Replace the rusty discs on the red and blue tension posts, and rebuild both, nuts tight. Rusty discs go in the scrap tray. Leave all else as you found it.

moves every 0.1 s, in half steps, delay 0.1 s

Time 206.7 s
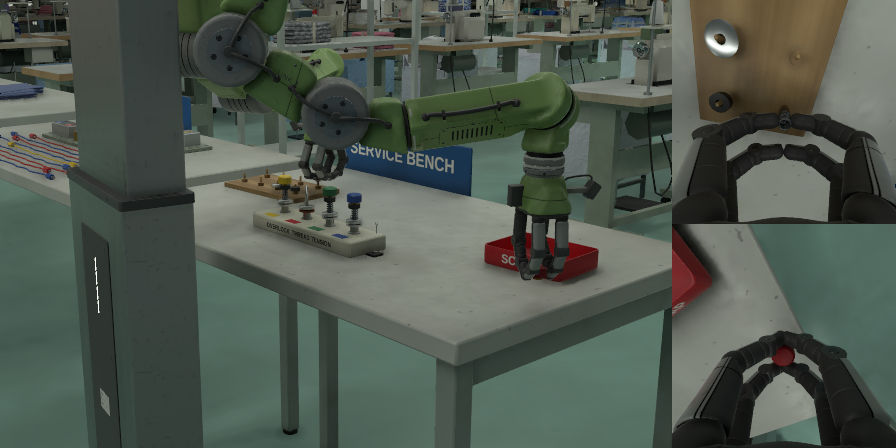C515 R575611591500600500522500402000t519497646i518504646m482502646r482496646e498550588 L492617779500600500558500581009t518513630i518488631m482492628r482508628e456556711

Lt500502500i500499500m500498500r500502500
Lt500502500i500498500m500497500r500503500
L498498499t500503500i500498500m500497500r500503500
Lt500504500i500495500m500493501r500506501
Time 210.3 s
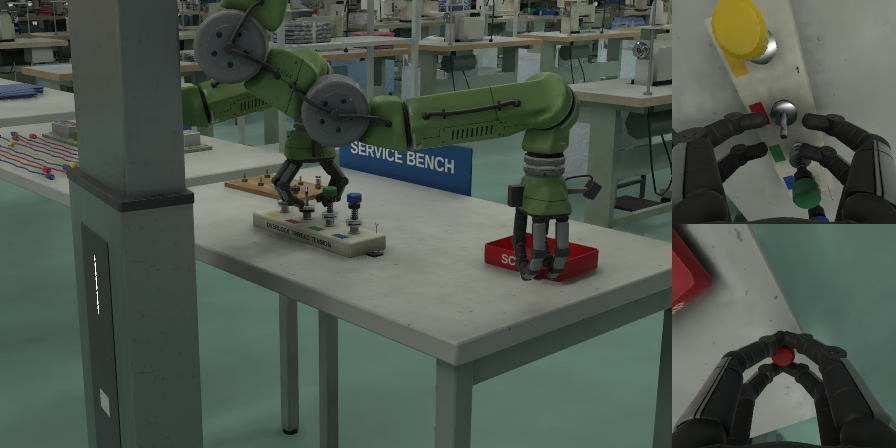C515 R575611590500600500522500402000t519497646i518504646m482502645r482496647e498549588 L486612691500600500594500534034t518525631i518475631m482475631r482525630e414556666

Lt500489500i500511500m500511500r500489500
L500502500t500498499i500504498m500503499r500497499
Lt500499498i500504497m500503498r500497498
hold
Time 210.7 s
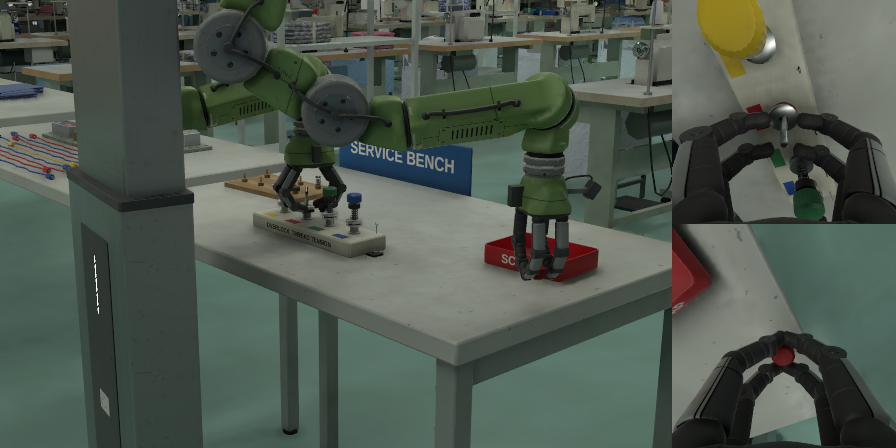C515 R575611590500600500522500402000t519497646i518504646m482502645r482496647e498549588 L486613691500600500594500534025t518521630i518479630m482481630r482519630e414557666

Lt500496499i500505499m500503499r500497499
hold
hold
Lt500496499
L498500499
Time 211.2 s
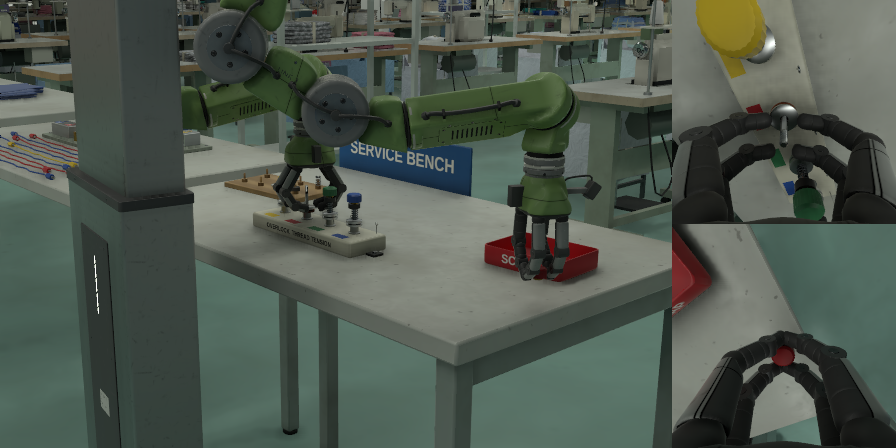C515 R575611590500600500522500402000t519497646i518504646m482502645r482496647e498549588 L486613691500600500594500534024t518520630i518480630m482484629r482517629e414557666

L498498499i500505498
L498484499
Rr500510495 L498464501
L498442501t500494497i500508497m500504499r500496499
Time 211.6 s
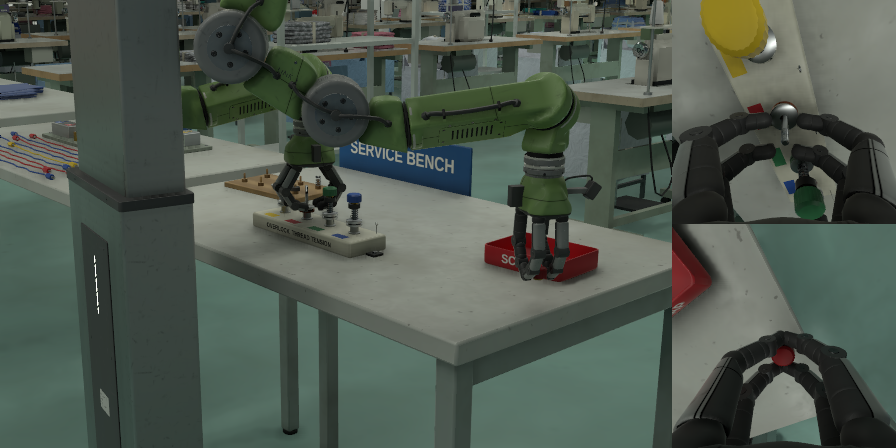C515 R575611590500600500522500402000t519497646i518504646m482502645r482496647e498549588 L486611691500600500594500534023t518519631i518480630m482484629r482516629e414556666

Re500498500 L498426501i500509497e511490503
Rm500491496 L510424507t500493497m500505498r500495498
L530438525500496500500t500492496i500511495m500504498r500495498
L552460543498490501500t500491496i500513494m500504498
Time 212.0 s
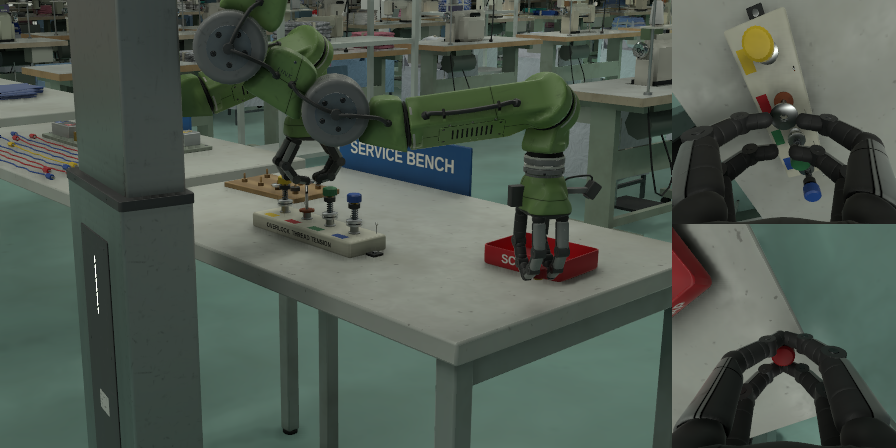C515 R575611590500600500522500402000t519497646i518504646m482502646r482496646e498549588 L488596692501600500594499534022t518519631i518480631m482488627r482512627e419552667

L573484558498486501500t500491496i500514494m500504499r500496499
Rm500492496 L586500567500484500500
L587510571502484499500t500489495i500515493m500503499r500497499
L569514580502484499500
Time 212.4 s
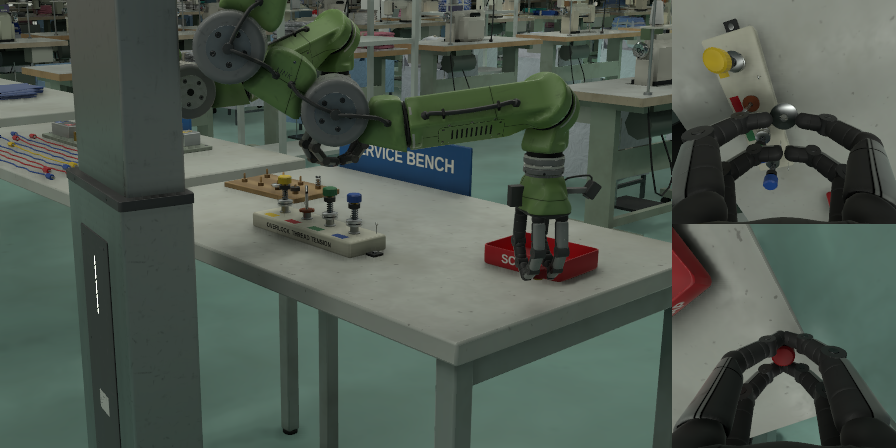C515 R575611590500600500522500402000t519497646i518504646m482502646r482496646e498549588 L503593704500600499590501544022t518518632i518481631m482492626r482508626e439552675

L537518593501482498500
Rm500491496 L506520602501480498500
L482520605501482498500
L469520604502482499500
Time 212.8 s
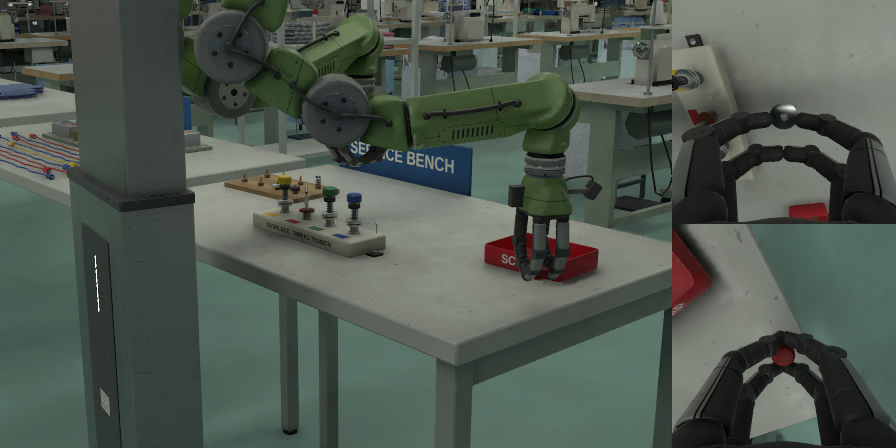C515 R575611590500600500522500402000t519497646i518504646m482502646r482496646e498549588 L510597721500600499584501554022t518518632i518480632m482493626r482507626e448553681

L461520605504482499500
Rm500492496 L458520601504484499500
L454520601502484499500
L453518599502484499500
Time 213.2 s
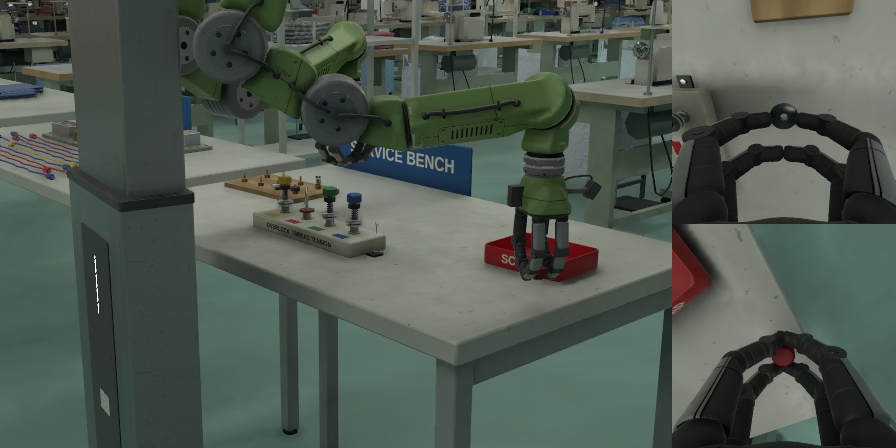C515 R575611590500600500522500402000t519497646i518504646m482502646r482496646e498549588 L503601746500600499576500565021t518518632i518480632m482493626r482507626e452555692

L451518599502484499500
Rm500491496 L449518600502484499500
L449518600504484501500
L451518597504484501500t500489493
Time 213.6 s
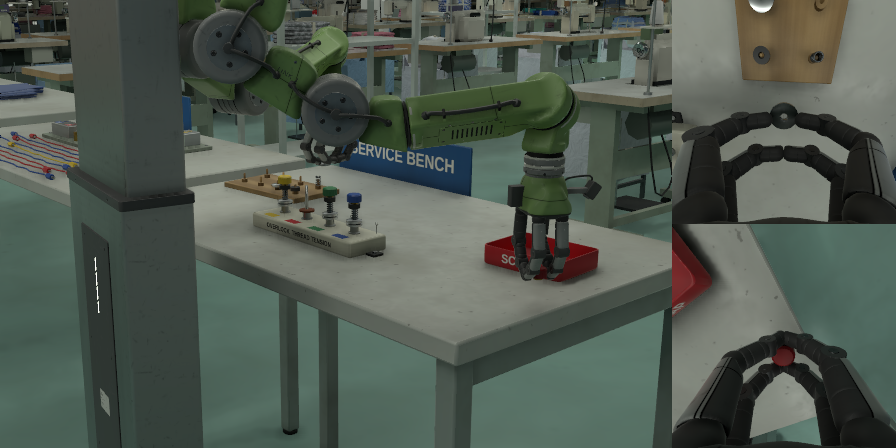C515 R575611590500600500522500402000t519497646i518504646m482502646r482496646e498549588 L494604764500600498569501572021t518518632i518480632m482493626r482507626e453554701

L452518595502484499500
Rm500492496 L456522585502486499500
L465526568502490501500
L475530544504492501500
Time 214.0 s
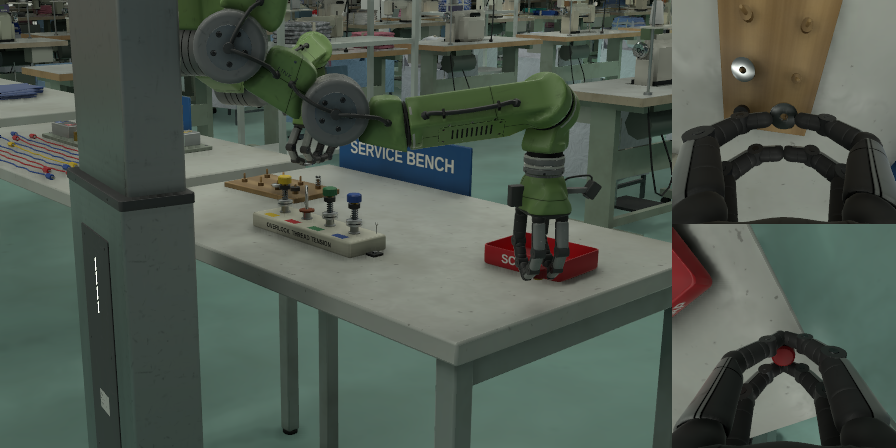C515 R575611591500600500522500402000t519497646i518504646m482502646r482496646e498549588 L484609785500600498560501580021t518518632i518480632m482493626r482507626e454552716

L488528522
Rm500491496 L495522505
hold
hold
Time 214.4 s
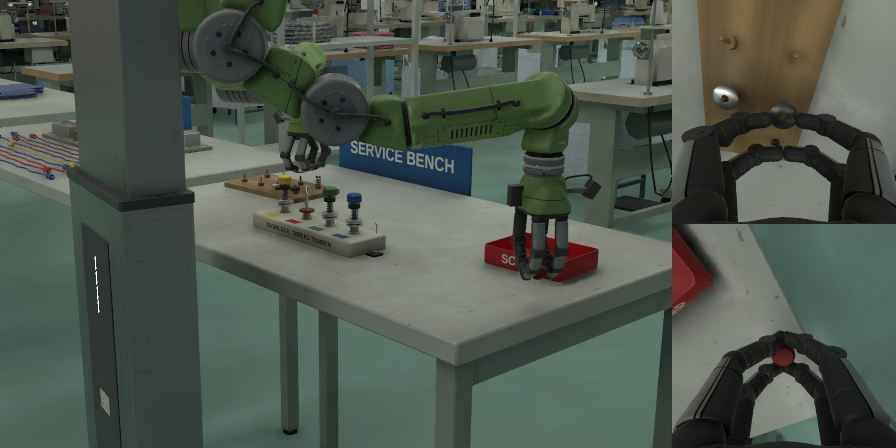C515 R575611591500600500522500402000t519497646i518504646m482502646r482496646e498549588 L482614790500600500558500581021t518518632i518480632m482493626r482507626e454552718

hold
Rm500492496
hold
L499500498
L501504496
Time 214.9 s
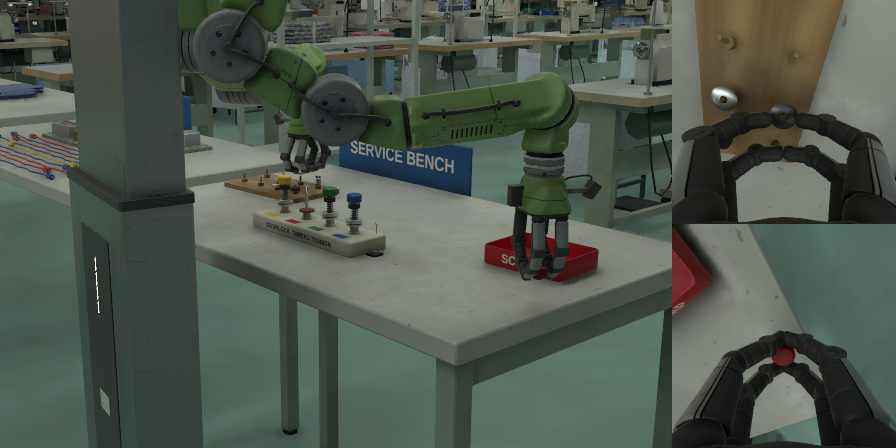C515 R575611591500600500522500402000t519497646i518504646m482503646r482496646e498549588 L482615790500600500558500581021t518518632i518480632m482493626r482507626e454552718

Rm500491496 L501506496
L501508496
L499508498
L499510498
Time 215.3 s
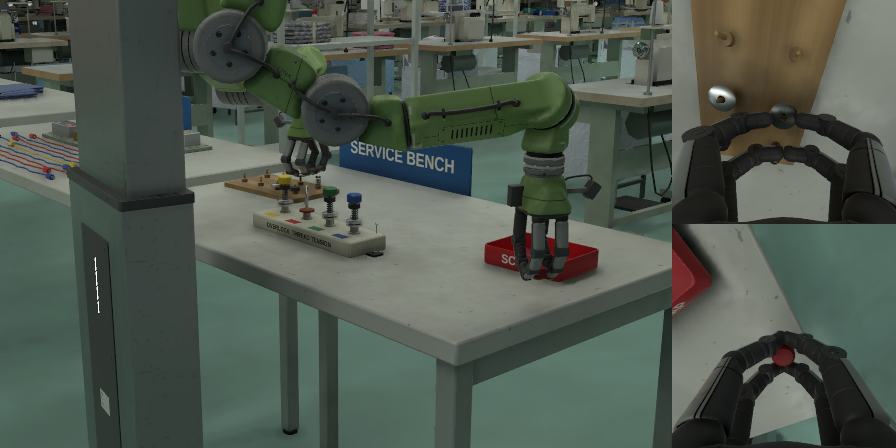C515 R575611591500600500522500402000t519497646i518504646m482503646r482496646e498549588 L482616790500600500558500581021t518518632i518480632m482493626r482507626e454553718

Rr500509496 L499512498t500494497i500508497
Rm500492496 L499516498t500500501i500501500m500501500r500499500
L499514498t500501500i500499500m500499500r500501500
L499506498500500500500t500502500i500498500m500498500r500502500
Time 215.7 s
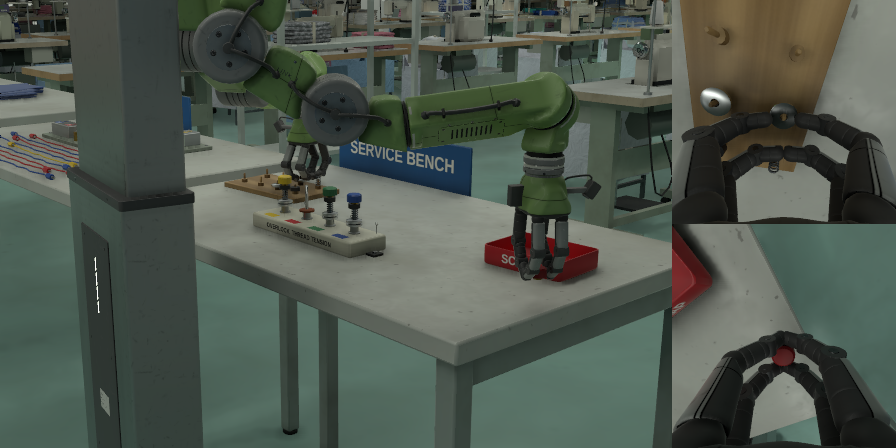C515 R575611591500600500522500402000t519497646i518504646m482502646r482496646e498549588 L482619790500600500558500581022t518518632i518480632m482493626r482507626e454554718

Lt500503500i500497500m500497500r500503500
Lt500503500i500497500m500497500r500504500
Lt500506499i500494499m500490502r500510502
Lt500503499i500497499m500489504r500511504
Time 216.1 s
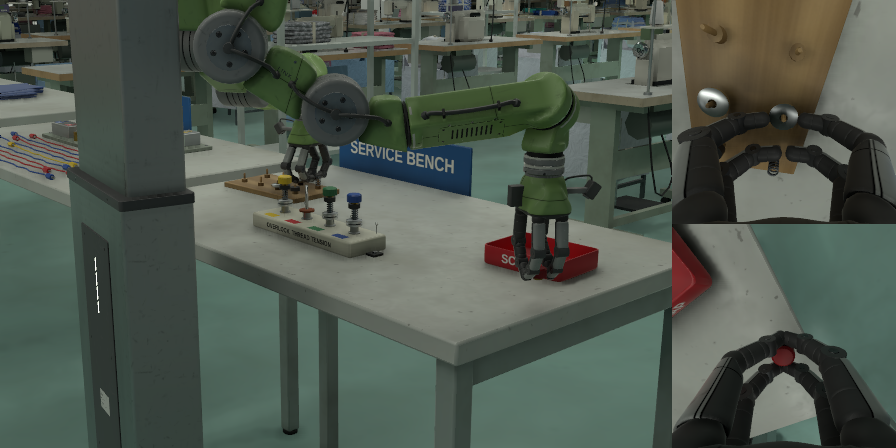C515 R575611591500600500522500402000t519497646i518504646m482502646r482496646e498549588 L482620790500600500558500581030t518522632i518476632m482488626r482512626e454554718

Lt500501499i500500499m500490504r500509504
Li500503500r500506503
L499488498m500497501
L499474498t500499500i500502500
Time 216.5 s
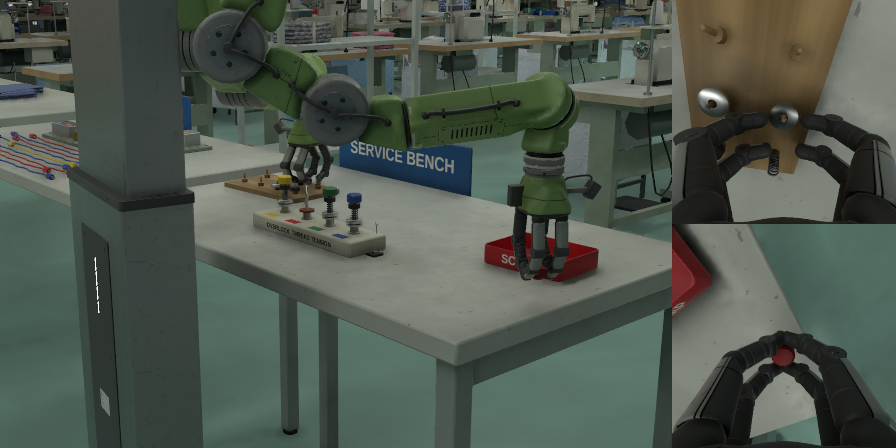C515 R575611591500600500522500402000t519497646i518504646m482502646r482496646e498549588 L482619790500600500558500581031t518523631i518477631m482479630r482521630e454554718

L503458489500502500500t500502499i500498499m500496500r500504500
L515446471500504500500
L526448447500508500500t500502500i500498500
L540460422500512500500r500501500
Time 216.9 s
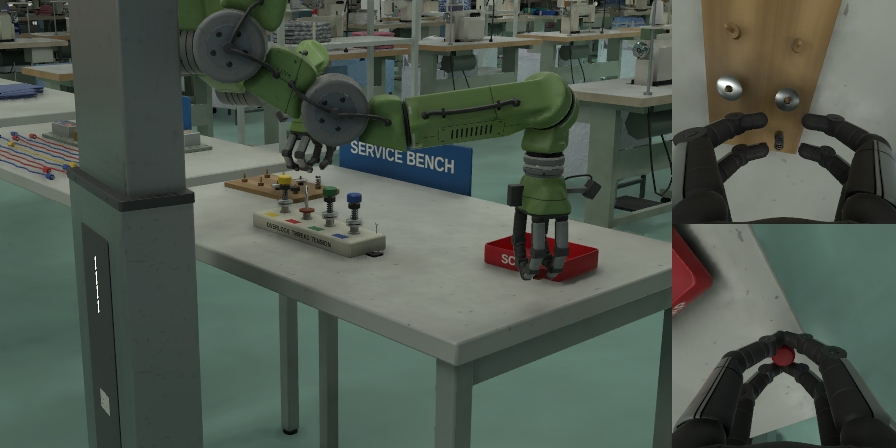C515 R575611591500600500522500402000t519497646i518504646m482502646r482496646e498549588 L485610784500600501561499580034t518525630i518475630m482475630r482525630e454553713

Re502498499 L548472407498514501500e504516443
L551478402498516501500
L552482404498516501500
L550484405498514499500
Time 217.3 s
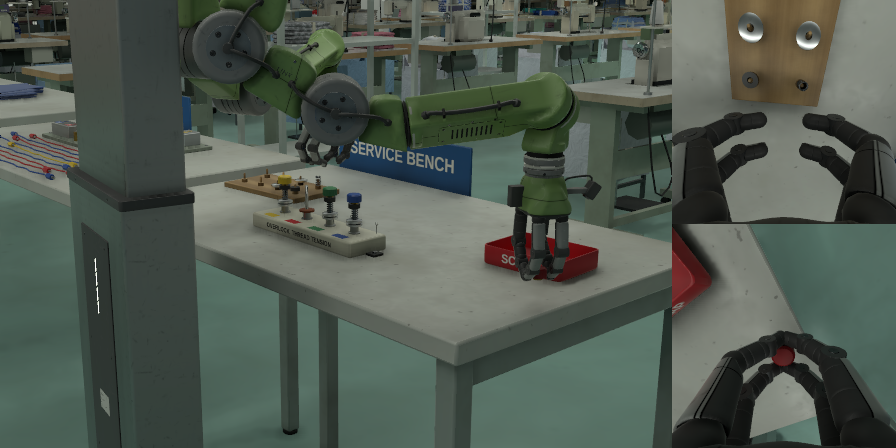C515 R575611590500600500522500402000t519497646i518504646m482502646r482496646e498549588 L496605765500600501569499573034t518525631i518475631m482475630r482525630e454556701

L552484404498514499500
L551482402498516501500
L551482402498516501500
L550482405498516499500
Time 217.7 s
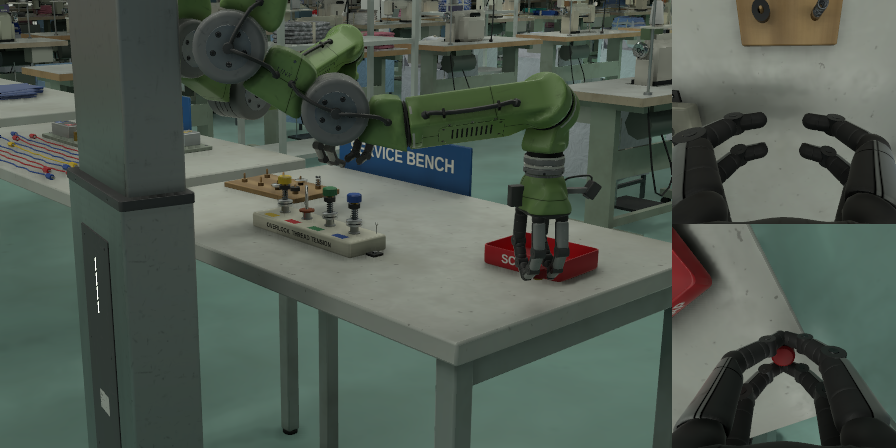C515 R575611590500600500522500402000t519497646i518504646m482502646r482496646e498549588 L506601745500600501576499565034t518525631i518475631m482475630r482525630e453555691

L549482403498516499500
L545484402498516501500
L532482399498516501500
L512480397498518499500
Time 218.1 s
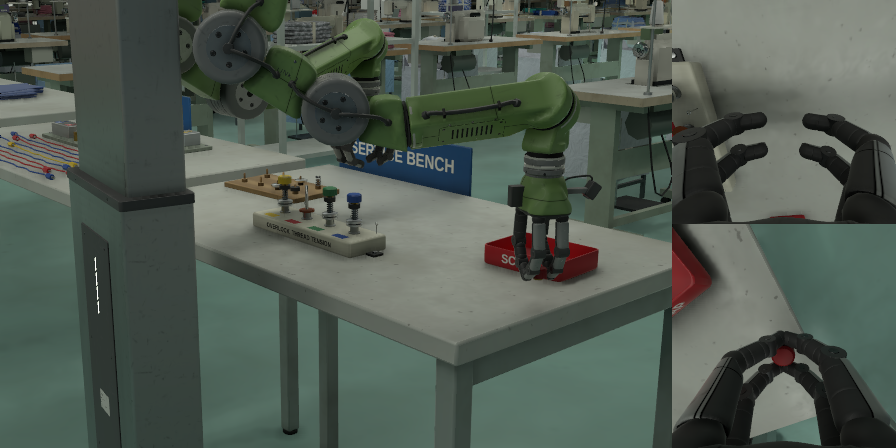C515 R575611590500600500522500402000t519497646i518504646m482502646r482496646e498549588 L515598728500600501582499557034t518525631i518475631m482475630r482525630e453554686

L480478402498518499500
L446480413498516501500
L424484422498516501500
L413490429498516501500
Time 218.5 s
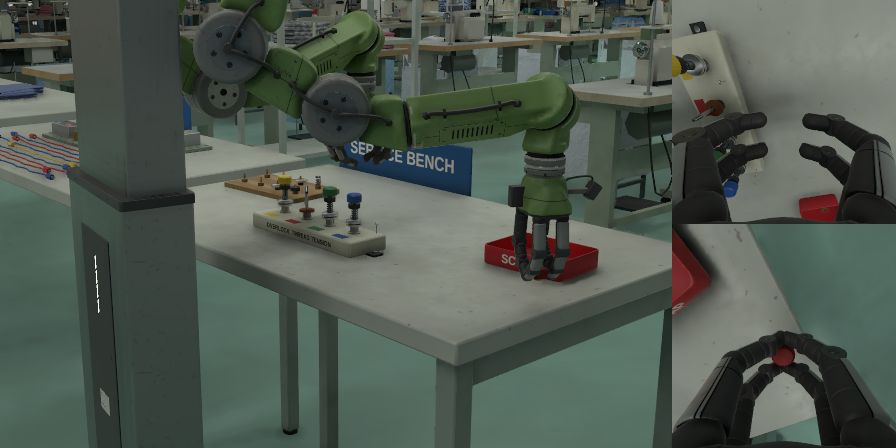C515 R575611590500600500522500402000t519497646i518504646m482502646r482496646e498549588 L509594709501600501589499546034t518525631i518475631m482475630r482525630e444552677

L410494432496516501500
L410500434496516501500
L426518444499514502500
L450542462499508502500
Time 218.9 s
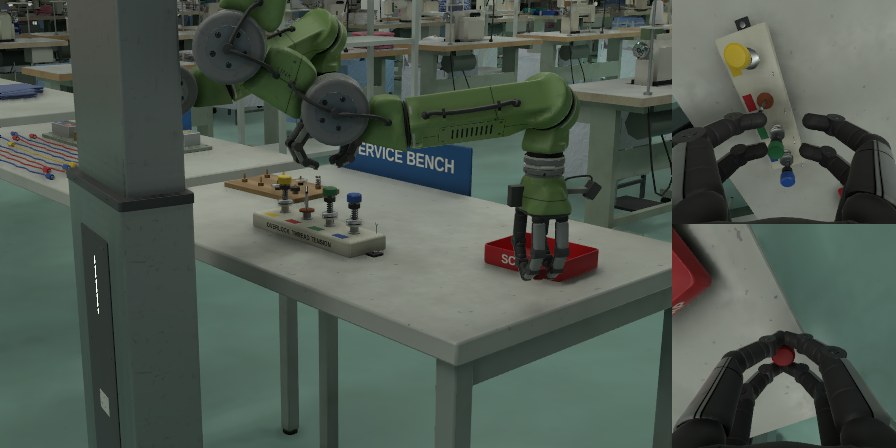C515 R575611590500600500522500402000t519497646i518504646m482502646r482496646e498549588 L489593694501600501594499535034t518525631i518475631m482475630r482525630e419551667

L474558480
L490562493
L498558499
L498556501
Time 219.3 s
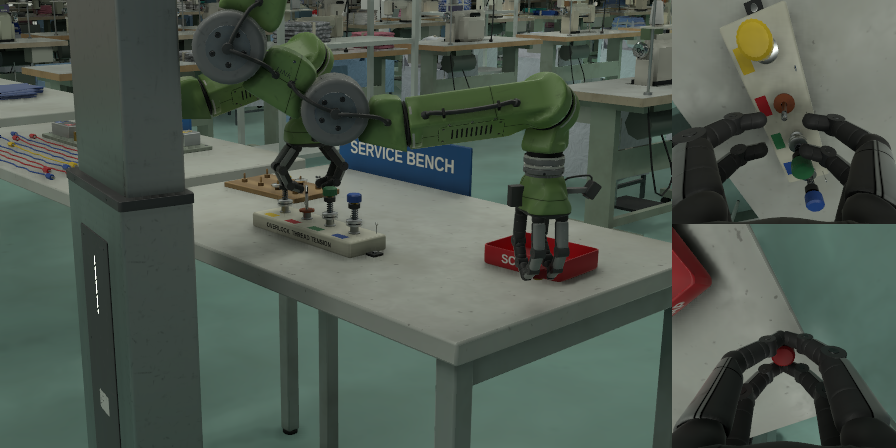C515 R575611590500600500522500402000t519497646i518504646m482502646r482496646e498549588 L486606691500600500594500534034t518525631i518475631m482475630r482525630e415556666

L498548501
L498536499
L498522499t500493500i500506500m500505500r500495500
L498512499t500489500i500511500m500511500r500489500
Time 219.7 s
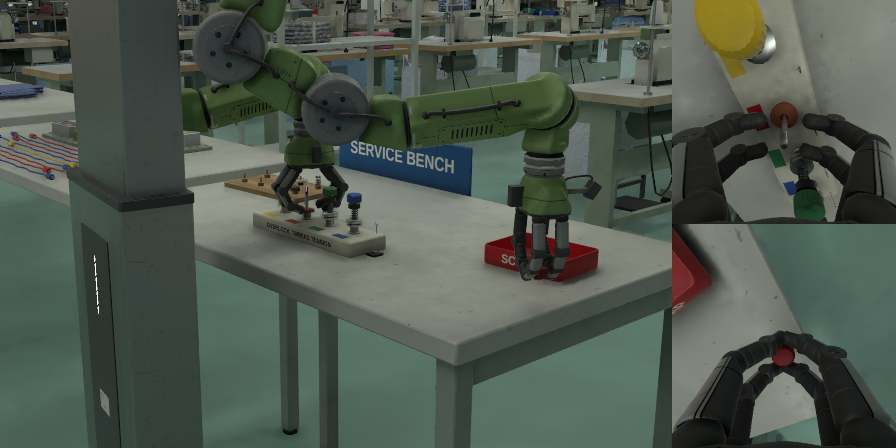C515 R575611590500600500522500402000t519497646i518504646m482502646r482496646e498549588 L486614691500600500594500534032t518524631i518476631m482476630r482524630e414558666

Lt500498499i500503499m500502500r500498499
Lt500499498i500504497m500503498r500497498
hold
Lt500496499i500505498m500503499r500497499
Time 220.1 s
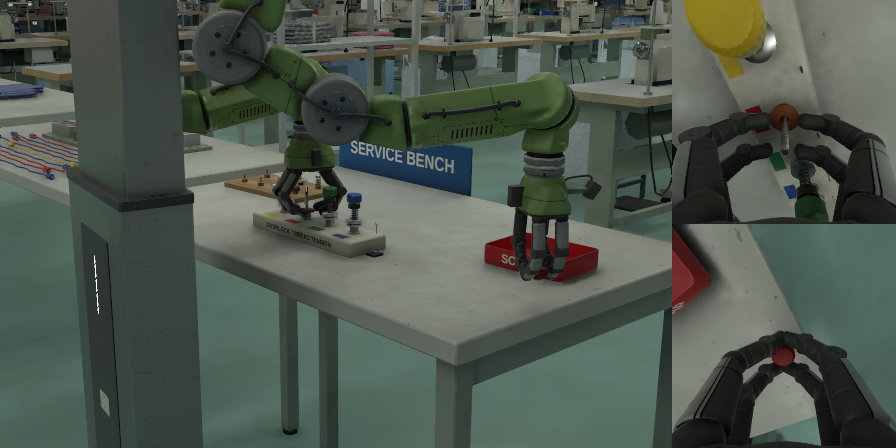C515 R575611590500600500522500402000t519497646i518504646m482502646r482496646e498549588 L486614691500600500594500534024t518521630i518480629m482481629r482519629e414558665

hold
Lr500498500
Lm500501500
L498500501r500499500
L498496501
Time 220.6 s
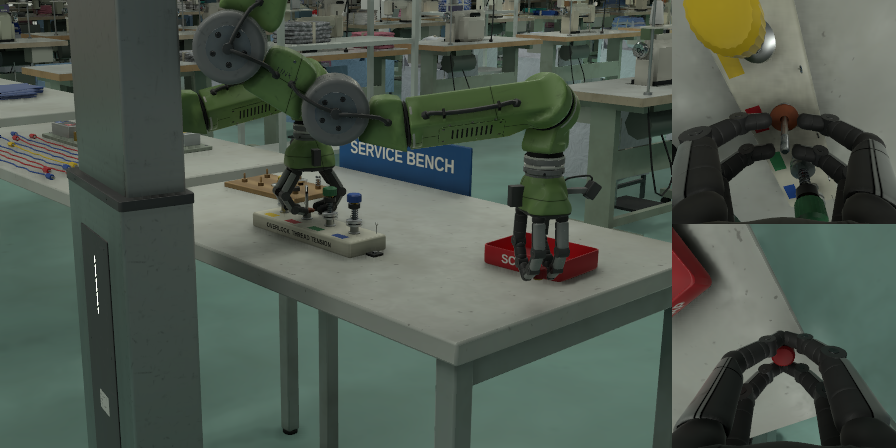C515 R575611590500600500522500402000t519497646i518504646m482502646r482496646e498549588 L486614691500600500594500534024t518520630i518480630m482483629r482516629e414558666

L498488501
L500478500t500495498i500507498m500503499r500497499
L500462500t500494498i500507498m500504499r500496499
L499448498i500508498m500504499r500496499
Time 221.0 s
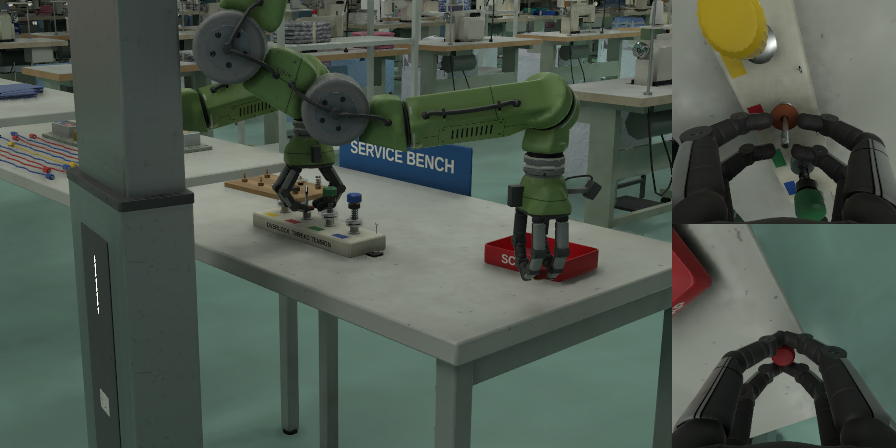C515 R575611590500600500522500402000t519497646i518504646m482502646r482496646e498549588 L486611691500600500594500534022t518519630i518481630m482485628r482515628e414557666

L498440501t500493497i500510496m500504499r500496499
L498438501t500492496i500512495m500504498r500496498
L509442493498496501500t500491495i500513494m500505498r500496498
L529448484496486499500t500490495i500514493r500496498
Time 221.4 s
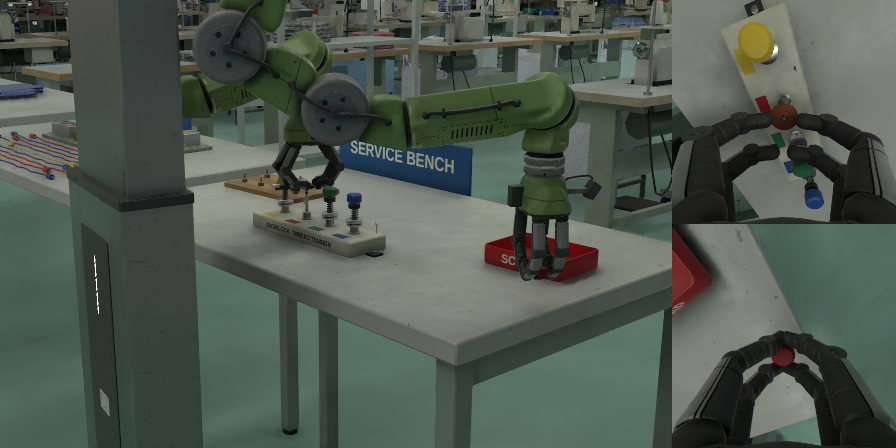C515 R575611590500600500522500402000t519497646i518504646m482502646r482496646e498549588 L486599691500600500594500534022t518519631i518481631m482490627r482510627e416552666

L547462476493476498500
L560480470491468496500t500489494i500516492m500503499r500497499
L568492468490464494500
L569496466490462493500
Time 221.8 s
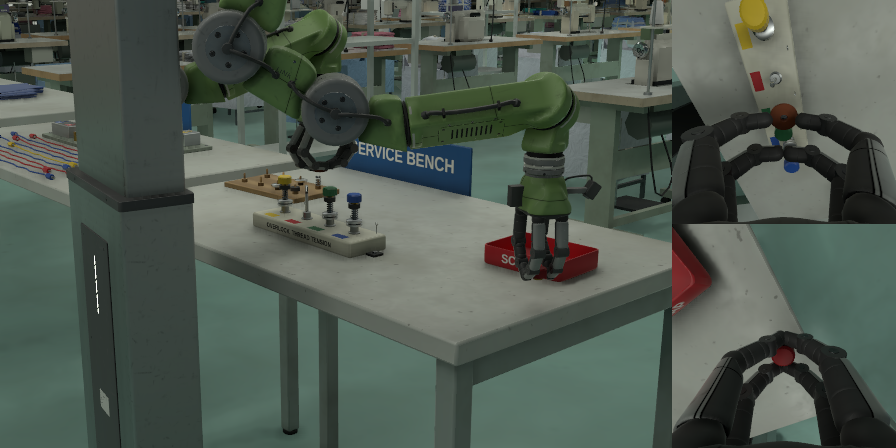C515 R575611590500600500522500402000t519497646i518504646m482502646r482496646e498549588 L495592686502600496588500548022t518518631i518480631m482492626r482507625e422549670

L569498466491462490500
L567500466491462490500
L565504467491462490500
L565506467493462490500
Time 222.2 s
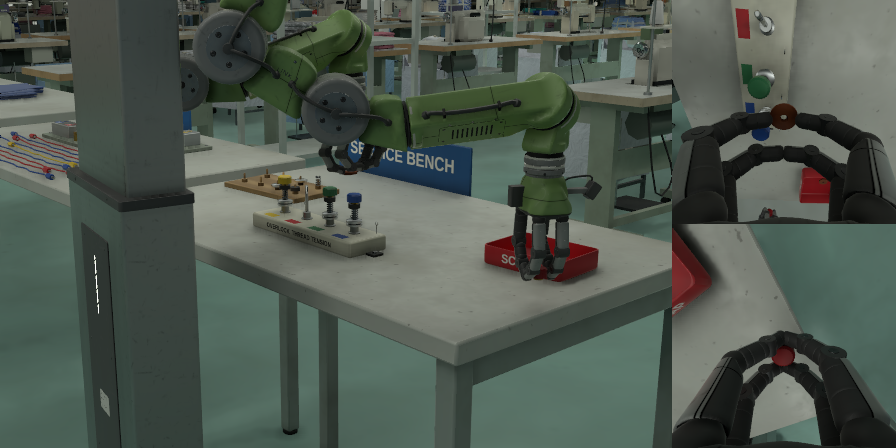C515 R575611590500600500522500402000t519497646i518504646m482502646r482496646e498549588 L512592678510599490569500572022t518518631i518480631m482493626r482507625e433549673

L565510467493462490500
L565510467494462487500
L565510467494462487500
L565510467494464487500
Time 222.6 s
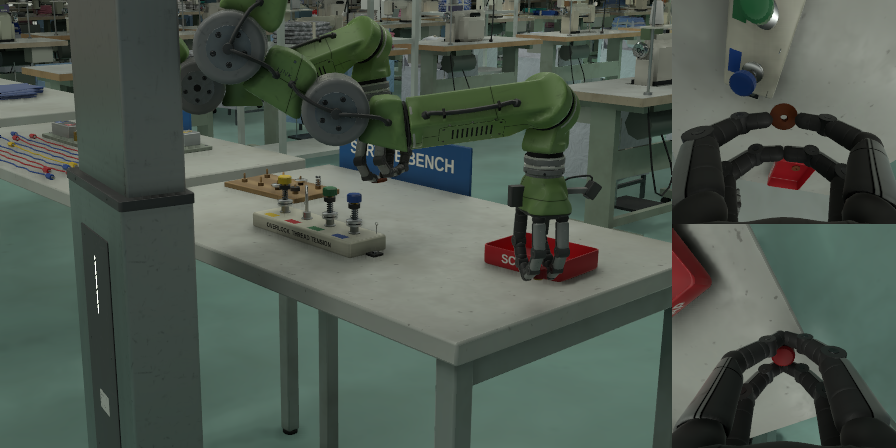C515 R575611590500600500522500402000t519497646i518504646m482502646r482496646e498549588 L526594671519598490546500589022t518518631i518480631m482493626r482507625e440551674

L564512469497464488500
L564512469499462488500
L563512467498462486500
L563512465498462486500
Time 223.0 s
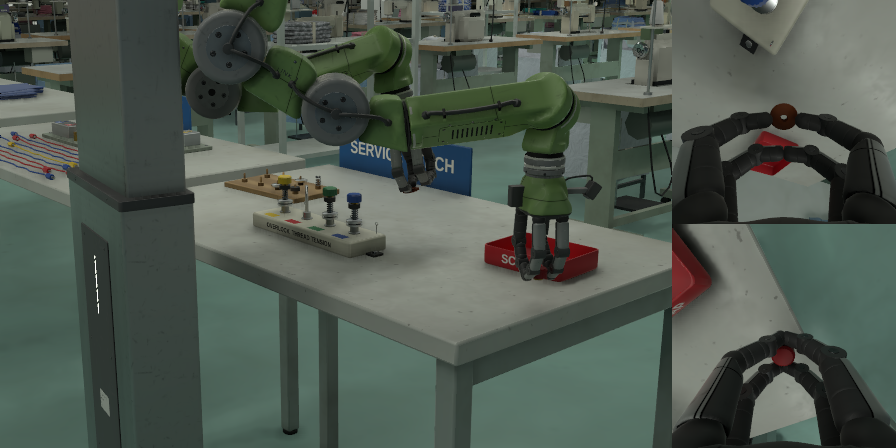C515 R575611590500600500522500402000t519497646i518504646m482502646r482496646e498549588 L539596665527596493525500597022t518518631i518480631m482493626r482507625e446552673

L561510466498462486500
L562510468500464485500
L562512468501464487500
L562512468501462487500
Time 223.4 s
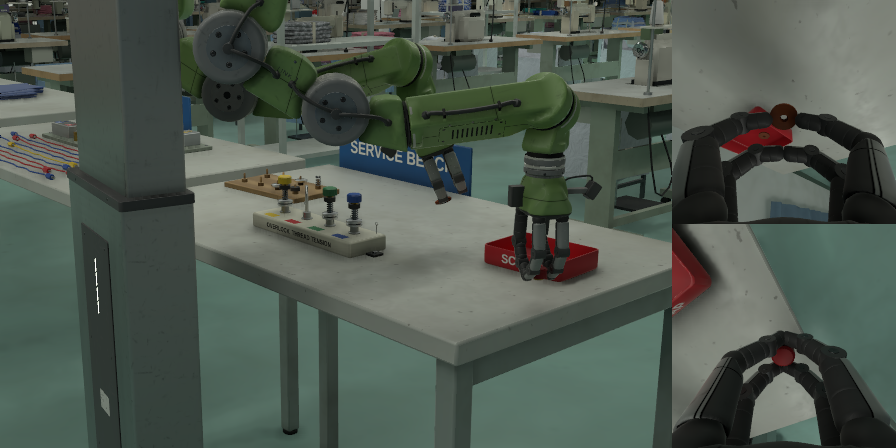C515 R575611590500600500522500402000t519497646i518504646m482502646r482496646e498549588 L554599657537593502494500600022t518518631i518480631m482493626r482507625e457553669

L561512466502462487500
L561512466504464486500
L561512466504464486500
L561512466505462488500
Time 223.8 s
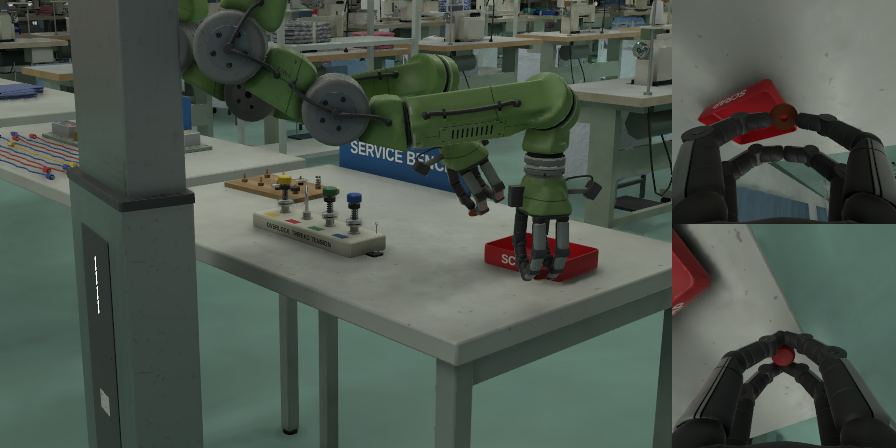C515 R575611590500600500522500402000t519497646i518504646m482502646r482496646e498549588 L566602651542590513471500596022t518518631i518480631m482493626r482507625e466552665

L559512467505462488500
L559510467505464488500
L554510470506468490500
L546508472506472492500
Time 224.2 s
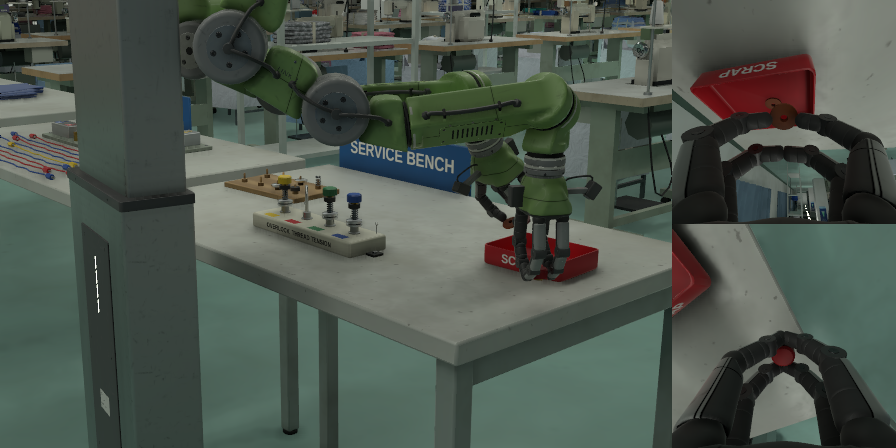C515 R575611590500600500522500402000t519497646i518504646m482502646r482496646e498549588 L580604643543585529444500583022t518518631i518480631m482493626r482507625e484545653

L534506480505478495500
L523502485503486495500
L511500495501492496500
hold
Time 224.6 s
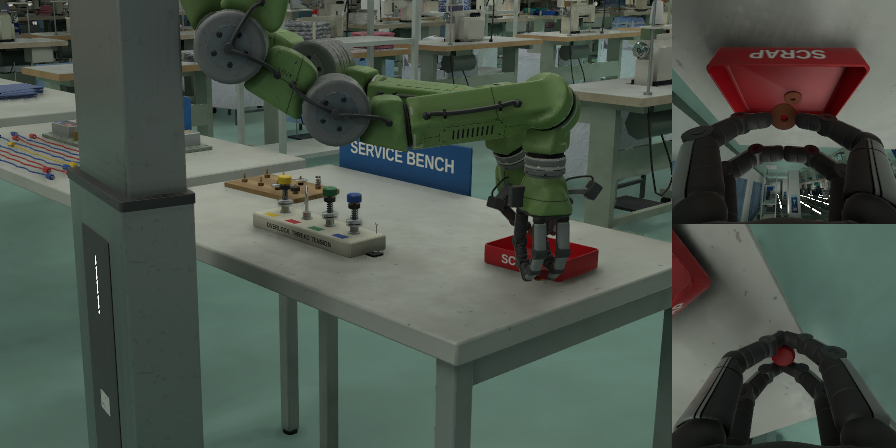C515 R575611590500600500522500402000t519497646i518504646m482502646r482496646e498549588 L587606639541583538432500574022t518518631i518480631m482493626r482507625e493539647

hold
hold
hold
hold
